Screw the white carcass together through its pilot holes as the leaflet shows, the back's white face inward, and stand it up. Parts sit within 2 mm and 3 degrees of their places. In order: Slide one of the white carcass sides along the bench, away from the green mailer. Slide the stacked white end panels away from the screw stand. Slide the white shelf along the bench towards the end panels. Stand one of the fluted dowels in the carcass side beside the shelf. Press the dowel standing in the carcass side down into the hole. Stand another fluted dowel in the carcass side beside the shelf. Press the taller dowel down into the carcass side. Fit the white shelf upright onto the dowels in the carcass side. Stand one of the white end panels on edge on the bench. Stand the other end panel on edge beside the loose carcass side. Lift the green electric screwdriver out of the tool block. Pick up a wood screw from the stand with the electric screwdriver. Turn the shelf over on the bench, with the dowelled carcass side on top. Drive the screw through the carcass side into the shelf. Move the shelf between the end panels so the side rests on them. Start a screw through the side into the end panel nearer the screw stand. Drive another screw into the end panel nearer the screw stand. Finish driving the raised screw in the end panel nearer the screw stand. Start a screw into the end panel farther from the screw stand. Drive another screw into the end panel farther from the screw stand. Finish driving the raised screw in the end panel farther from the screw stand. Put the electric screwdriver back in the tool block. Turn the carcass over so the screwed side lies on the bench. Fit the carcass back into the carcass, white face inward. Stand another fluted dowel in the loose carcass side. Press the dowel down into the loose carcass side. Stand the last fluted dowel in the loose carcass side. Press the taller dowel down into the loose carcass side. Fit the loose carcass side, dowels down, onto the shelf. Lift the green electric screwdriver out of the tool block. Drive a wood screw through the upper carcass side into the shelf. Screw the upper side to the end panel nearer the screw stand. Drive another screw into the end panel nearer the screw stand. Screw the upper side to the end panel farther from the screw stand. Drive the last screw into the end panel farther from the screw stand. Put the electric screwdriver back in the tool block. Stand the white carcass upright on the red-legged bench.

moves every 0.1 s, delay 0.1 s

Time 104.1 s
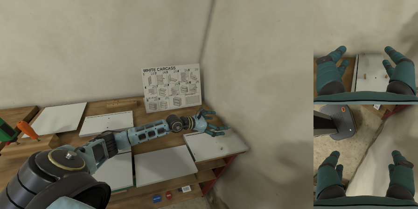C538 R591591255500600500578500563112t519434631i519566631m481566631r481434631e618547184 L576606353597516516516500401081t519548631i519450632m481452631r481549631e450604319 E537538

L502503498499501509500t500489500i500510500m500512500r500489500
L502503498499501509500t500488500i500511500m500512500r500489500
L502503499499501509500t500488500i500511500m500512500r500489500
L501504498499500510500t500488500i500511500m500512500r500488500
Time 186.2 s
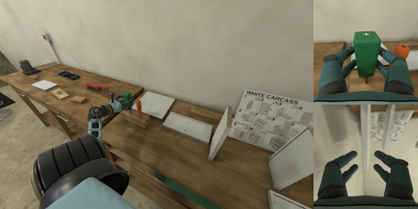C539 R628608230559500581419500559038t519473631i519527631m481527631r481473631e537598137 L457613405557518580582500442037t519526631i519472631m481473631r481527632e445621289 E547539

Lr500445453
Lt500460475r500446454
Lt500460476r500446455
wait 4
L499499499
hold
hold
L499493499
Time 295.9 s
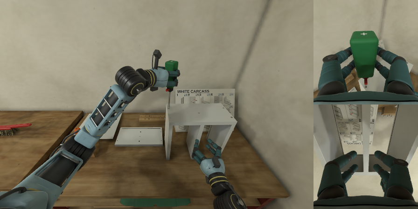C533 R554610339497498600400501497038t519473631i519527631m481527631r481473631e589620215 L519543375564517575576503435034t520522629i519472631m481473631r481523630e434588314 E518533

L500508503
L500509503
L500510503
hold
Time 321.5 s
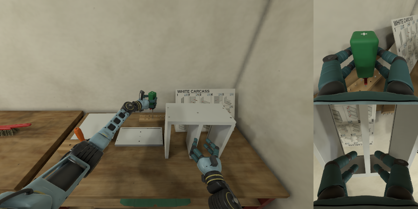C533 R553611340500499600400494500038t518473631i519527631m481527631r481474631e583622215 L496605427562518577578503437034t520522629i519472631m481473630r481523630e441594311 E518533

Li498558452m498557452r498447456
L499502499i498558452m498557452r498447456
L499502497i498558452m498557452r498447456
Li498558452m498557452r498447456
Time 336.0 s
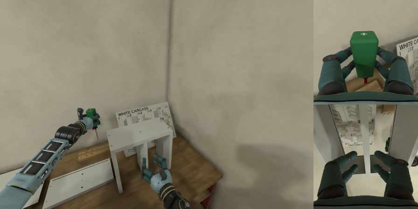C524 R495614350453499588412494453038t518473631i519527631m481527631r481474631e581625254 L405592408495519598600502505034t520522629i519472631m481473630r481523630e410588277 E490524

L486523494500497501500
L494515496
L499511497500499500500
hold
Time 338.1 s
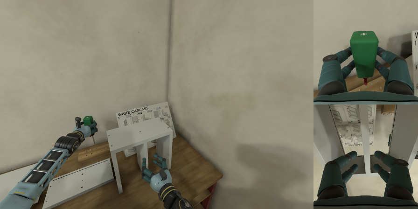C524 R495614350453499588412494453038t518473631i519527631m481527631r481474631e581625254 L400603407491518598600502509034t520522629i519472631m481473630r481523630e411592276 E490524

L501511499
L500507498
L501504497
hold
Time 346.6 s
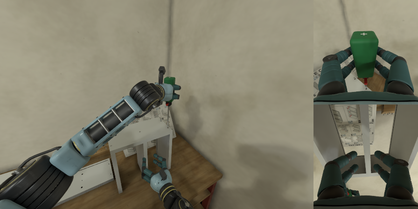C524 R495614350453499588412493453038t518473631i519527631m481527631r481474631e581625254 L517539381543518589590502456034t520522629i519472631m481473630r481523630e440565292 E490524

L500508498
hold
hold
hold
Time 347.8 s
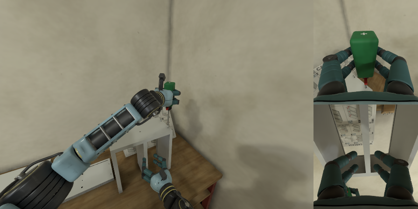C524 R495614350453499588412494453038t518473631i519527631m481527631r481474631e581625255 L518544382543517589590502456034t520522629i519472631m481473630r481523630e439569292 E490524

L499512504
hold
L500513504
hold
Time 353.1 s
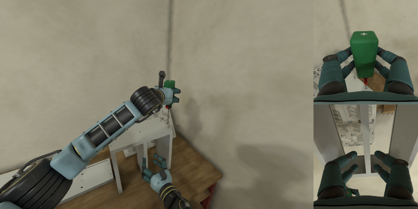C524 R495614350453499588412493453038t518473631i519527631m481527631r481474631e581625254 L517542381543518589590502456034t520522629i519472631m481473630r481523630e439566292 E490524

L500503498
L501507498
L501509499
L500508500
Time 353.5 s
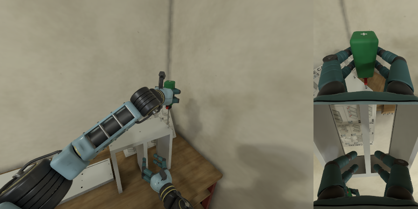C524 R495614350453499588412493453038t518473631i519527631m481527631r481474631e581625254 L518543381543518589590502456034t520522629i519472631m481473630r481523630e439567292 E490524

L500508501
L500510502
L500511503
hold
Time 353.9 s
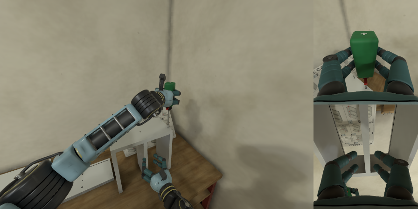C524 R495614350453499588412494453038t518473631i519527631m481527631r481474631e581625255 L518544382543517589590503456034t520522629i519472631m481473630r481523630e439568293 E490524

L499512503
hold
L499512503
L499513504
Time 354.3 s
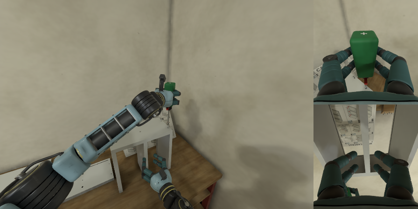C524 R495614351453499588412494453038t518473631i519527631m481527631r481474631e581626256 L518544383543516589590503456034t520522629i519472631m481473630r481523630e439568293 E490524

hold
L500514504
hold
hold
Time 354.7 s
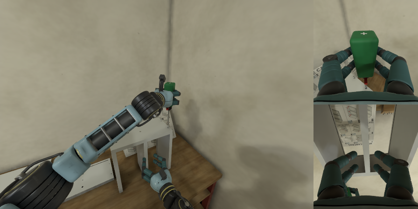C524 R495614351453499588412494453038t518473631i519527631m481527631r481474631e581626257 L518544383543515589590503456034t520522629i519472631m481473630r481523630e439569293 E490524

hold
L500501503500500500500
hold
hold
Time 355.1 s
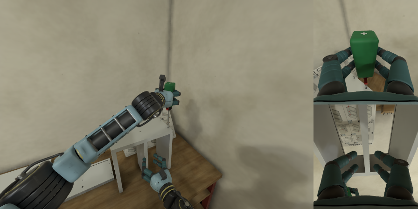C524 R495614351453499588412494453038t518473631i519527631m481527631r481474631e581626257 L518544383543515589590503456034t520522629i519472631m481473630r481523630e439569293 E490524

hold
hold
L499501498
hold
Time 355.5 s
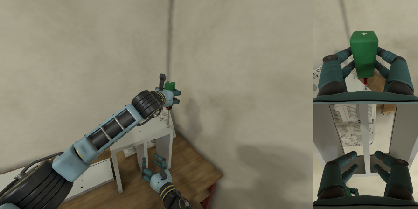C524 R495614350453499588412493453038t518473631i519527631m481527631r481474631e581625255 L518544382543516589590503456034t520522629i519472631m481473630r481523630e439568292 E490524

hold
hold
hold
hold
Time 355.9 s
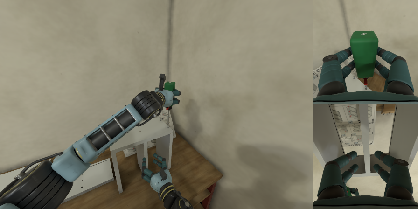C524 R495614350453499588412494453038t518473631i519527631m481527631r481474631e581625255 L518544382543515589590503456034t520522629i519472631m481473630r481523630e439568292 E490524

hold
hold
hold
hold
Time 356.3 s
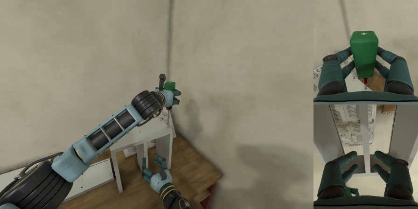C524 R495614350453499588412494453038t518473631i519527631m481527631r481474631e581625255 L518544382543515589590503456034t520522629i519472631m481473630r481523630e439568292 E490524

hold
hold
hold
hold
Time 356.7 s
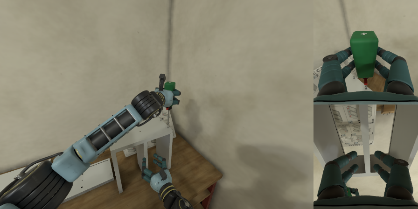C524 R495614350453499588412494453038t518473631i519527631m481527631r481474631e581625255 L518544382543515589590503456034t520522629i519472631m481473630r481523630e439568292 E490524

hold
hold
hold
L499497499499500500500
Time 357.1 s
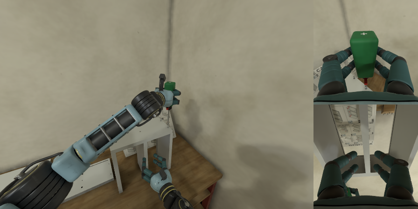C524 R495614350453499588412494453038t518473631i519527631m481527631r481474631e581625255 L518544382543515589590503456034t520522629i519472631m481473630r481523630e438568292 E490524

L499493498497500500500
L498486498
L497481497
L494478495
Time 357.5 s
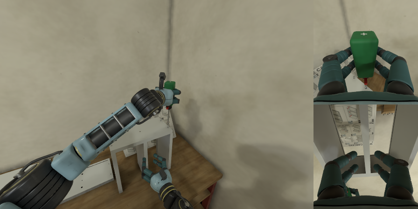C524 R495614350453499588412493453038t518473631i519527631m481527631r481474631e581625254 L518543382543518589590502456034t520522629i519472631m481473630r481523630e439567292 E490524

L492478493
L490479493
L490482493
L492487495
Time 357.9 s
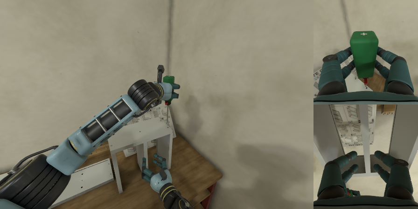C524 R495614350453499588412493453038t518473631i519527631m481527631r481474631e581625255 L516537381543518589590502456034t520522629i519472631m481473630r481523630e438563292 E490524

hold
L498496497
hold
hold
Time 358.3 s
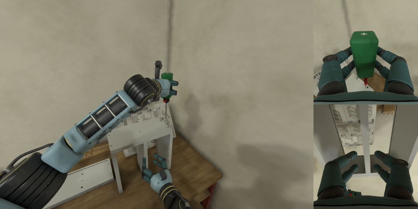C524 R495614350453499588412493453038t518473631i519527631m481527631r481474631e581625254 L514534380543518589590502456034t520522629i519472631m481473630r481523630e437562292 E490524

hold
hold
hold
L500500498
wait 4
R496500503501500498500
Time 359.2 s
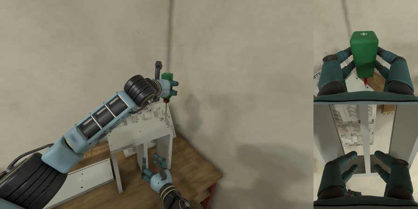C524 R495614350453499588412493453038t518473631i519527631m481527631r481474631e581625254 L514534380543518589590502456034t520522629i519472631m481473630r481523630e437562292 E490524

R493500508501501496500
R488499515502501495500
R485499521502501495500
R483499526
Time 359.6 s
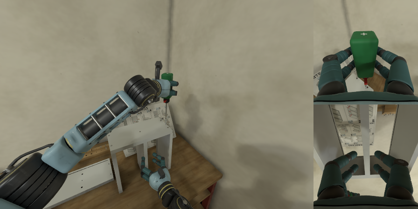C524 R493614352454499589411496454038t518473631i519527631m481527631r481474631e579625257 L514534380543518589590502456034t520522629i519472631m481473630r481523630e437562292 E490524

R482499529
R482499530500500499500 L499498498
R483499530
R484499528
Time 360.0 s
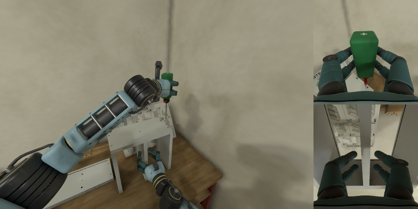C524 R488614361454499589411500454038t518473631i519527631m481527631r481474631e573625264 L514534380543518589590502456034t520522629i519472631m481473630r481523630e437562292 E490524

R486499525
R489499520
R491499514
R495499508
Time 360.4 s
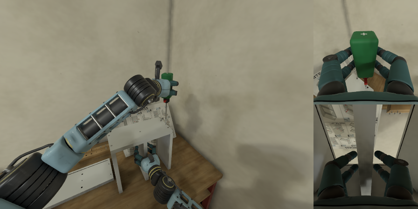C524 R484614370454500589411500454038t518473631i519527631m481527631r481474631e567623271 L514534380543518589590502456034t520522629i519472631m481473630r481523630e437562292 E490524

hold
R499499500
hold
hold
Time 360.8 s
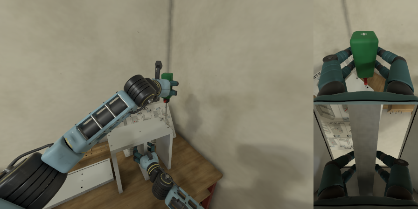C524 R483614372454500589411500454038t518473631i519527631m481527631r481474631e565623272 L514534380543518589590502456034t520522629i519472631m481473630r481523630e437562292 E490524

hold
hold
R499499499
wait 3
Rt500504500i500496500m500495500r500505500
hold
Rt500504500m500495500
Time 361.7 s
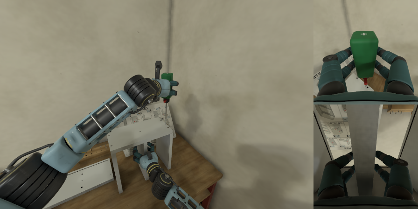C524 R482614372454500589411500454035t518475631i519526631m481525631r481475631e565623273 L514534380543518589590502456034t520522629i519472631m481473630r481523630e437562292 E490524

Rt500504500i500496500m500495500r500505500
Rt500504500i500496500m500495500r500505500
Rt500504500m500495500
Rt500504500i500496500m500495500r500505500
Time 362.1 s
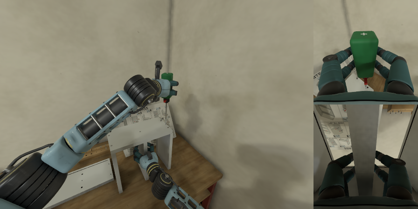C524 R482614372454500589411500454025t518480631i519521630m481519631r481481631e565623273 L514534380543518589590502456034t520522629i519472631m481473630r481523630e437562292 E490524

Rt500504500m500495500r500505500
Rt500504500i500496500m500495500
Rt500504501i500496501m500495500r500499500
Rt500499501m500500499r500499500 L499499498
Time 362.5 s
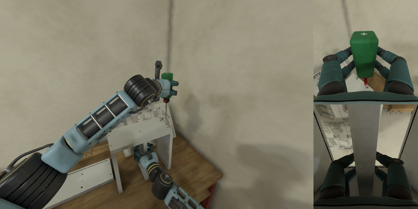C524 R482614372454500589411500454017t518484631i519517630m481516631r481484631e565623273 L514534380543518589590502456034t520522629i519472631m481473630r481523630e437562292 E490524

Rt500498500i500496501
Ri500495500m500500499
Rt500511496i500487495m500485495r500514495
Rt500528486i500465477m500463478r500537478
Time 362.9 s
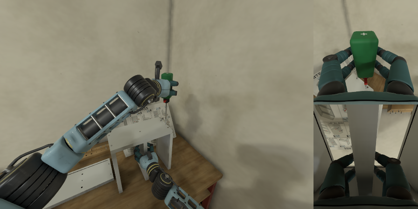C524 R482614372454500589411500454016t518482631i519514632m481516631r481483631e565623273 L514534380543518589590502456034t520522629i519472631m481473630r481523630e437562292 E490524

Rt501539473i500452453m500451455r500550454
Rt501540469i500450446m500450447r500551447
Rr500550448
Rt500539470
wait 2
R500495498
R500492498
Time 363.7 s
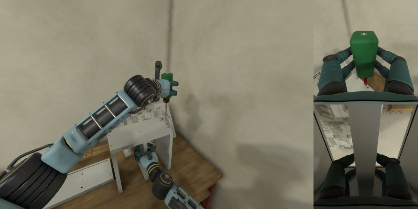C524 R482614372454500589411500454010t519486630i519513631m481513630r481486630e565623273 L514534380543518589590502456034t520522629i519472631m481473630r481523630e437562292 E490524

R502491497500499500500
R503491495500498500500
hold
hold
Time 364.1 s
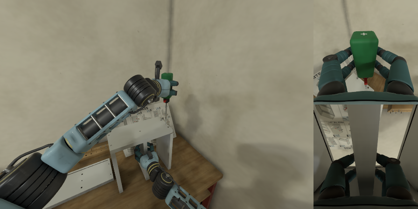C524 R483613371453500588412500453010t519486630i519512631m481513630r481486630e567622272 L514534379543518589590502456034t520522629i519472631m481473630r481523630e437562291 E490524

R501495496500499501500
R500494497
hold
R500494498499500502500
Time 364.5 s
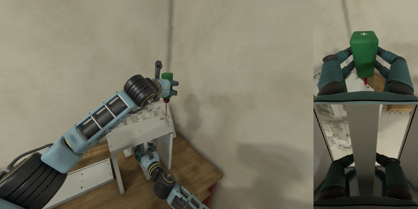C524 R483613371452500588412501452010t519486630i519512631m481513630r481487630e568622273 L514534379543518589590502456034t520522629i519472631m481473630r481523630e437562291 E490524

hold
hold
R500496497
hold
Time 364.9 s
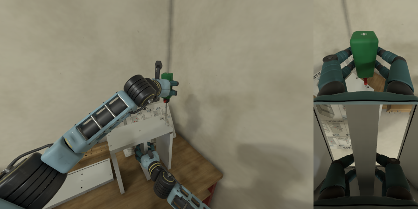C524 R483612371452501588412501452010t519486630i519512631m481513630r481487630e568621273 L514534379543518589590502456034t520522629i519472631m481473630r481523630e437562291 E490524

R500497497500500503500
R499498497500499504500
R499498497500499505500
R499499497500499506500t500539471i500451448m500450446r500549450
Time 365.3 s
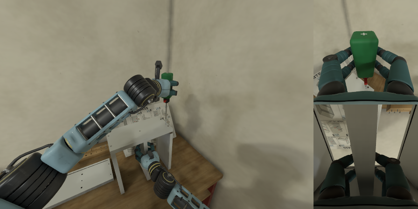C524 R483613371452500588412500452010t519486630i519512631m481513630r481487630e568622273 L514534379543518589590502456034t520522629i519472631m481473630r481523630e437562291 E490524

R500500498
R500501498
R500500498
hold
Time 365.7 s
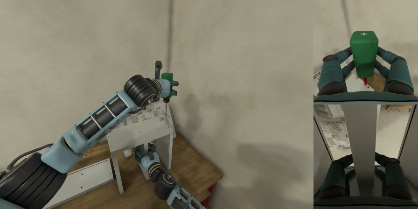C524 R483614371451498587413497451010t518486630i519512631m481513630r481487630e567623271 L514534379543518589590502456034t520522629i519472631m481473630r481523630e437562291 E490524

hold
R500497497
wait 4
R500496497
hold
hold
R500497497500499501500t500532480i500457464m500456462r500543465
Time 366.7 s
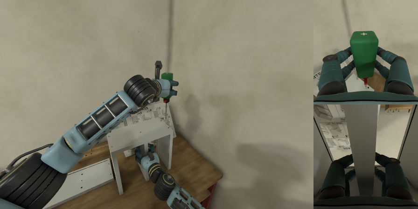C524 R483614371451499587413497451010t518486630i519512631m481513630r481487630e567623271 L514534379543518589590502456034t520522629i519472631m481473630r481523630e437562291 E490524

Rt500512495i500482491m500481491r500518492
Rt500499500i500501500m500501500r500499500
R500497498500500501500t500497500i500503500m500503500r500497500 L500498497
Rt500495500i500505500m500504500r500495500
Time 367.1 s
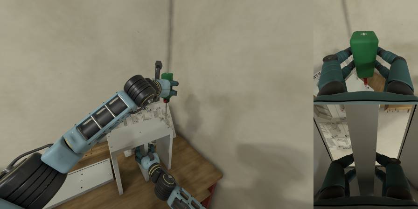C524 R483614370450498587413497450014t518484630i519514631m481515631r481485631e567623271 L514534379543518589590502456034t520522629i519472631m481473630r481523630e437562291 E490524

R500500498t500488500i500514500m500512500r500488500
Rt500488501
Rt500494501i500509500m500508500r500492500
Ri500503500r500497500
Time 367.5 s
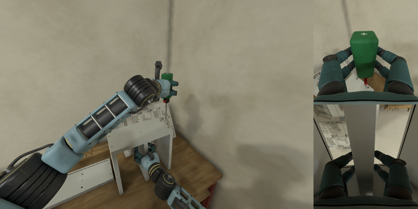C524 R483614371451498587413497451037t518472631i519526631m481525631r481475631e567623272 L514534380543518589590502456034t520522629i519472631m481473630r481523630e437562292 E490524

hold
hold
hold
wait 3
R500499499
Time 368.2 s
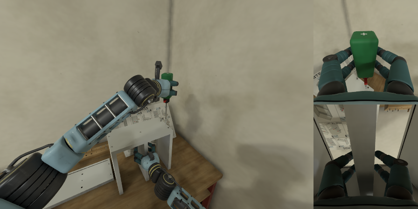C524 R483614371451498587413496451038t518473631i519527631m481527631r481473631e567623272 L514534380543518589590502456034t520522629i519472631m481473630r481523630e437562292 E490524

hold
hold
R502499495 L503500499
R505499489 L506502501
R510500481 L510504502
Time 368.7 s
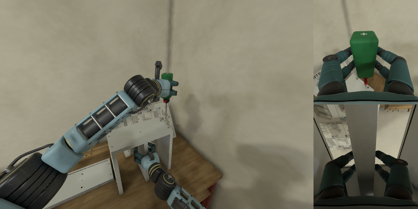C524 R483614371451498587413497451038t518473631i519527631m481527631r481473631e567623272 L514534380543518589590502456034t520522629i519472631m481473630r481523630e437562292 E490524

R514500474 L511506502
R517500468 L508507500
R519499465 L504509499
R519499464 L501510498
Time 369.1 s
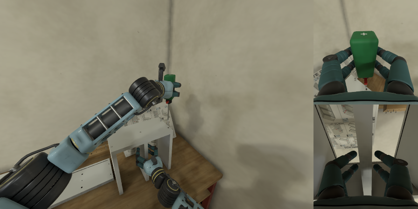C524 R487614364451498587413496451038t518473631i519527631m481527631r481473631e572624267 L518536381543518589590502456034t520522629i519472631m481473630r481523630e439562292 E490524

R518499465 L500512498
R516500469 L500512498
R514500474 L499511498
R511500480 L499507498
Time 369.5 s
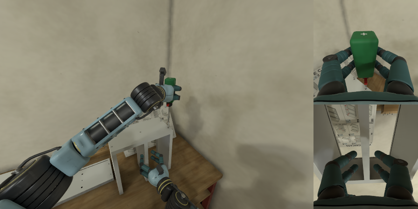C524 R493614354451499587413497451038t518473631i519527631m481527631r481473631e579625258 L518540381543518589590502456034t520522629i519472631m481473630r481523630e439565292 E490524

R507499485
hold
hold
hold
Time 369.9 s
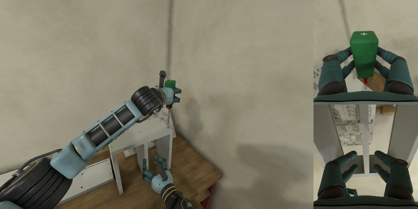C524 R496614349451498587413496451038t518473631i519527631m481527631r481473631e582625254 L518542381543518589590502456034t520522629i519472631m481473630r481523630e439566292 E490524

hold
L499503498
L499507498
L499509499
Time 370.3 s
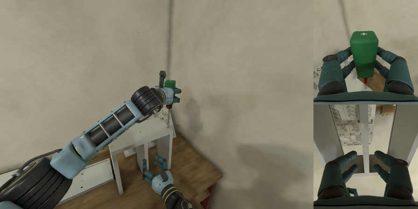C524 R496614348451498587413496451038t518473631i519527631m481527631r481473631e582625253 L518542381543518589590502456034t520522629i519472631m481473630r481523630e439566292 E490524

L499509500
L500508501
R500500499 L500510502
L500511502
